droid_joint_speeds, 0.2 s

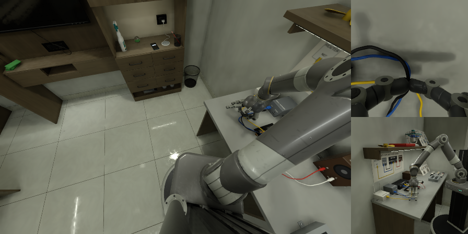R joints 46 28 23 113 -25 48 -78, 510 -213 58, 3 3 -100, 65 76 4, 0, tips 0 -13 158, 30 107 171, 0 7 160, -30 104 173. Torso joints 668. Base. Camera 6 169 742, 51 9 -86, 18 -98 0

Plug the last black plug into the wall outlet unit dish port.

[0.00, -0.01, 0.00, 0.01, 0.00, 0.00, 0.00, 1.00, 0.000, 0.000, 0.000, 0.000, 0.002, -0.003, 0.000, 0.000, 0.000, 0.000, 0.006, -0.005, 0.000, 0.000, 0.000, 0.00]
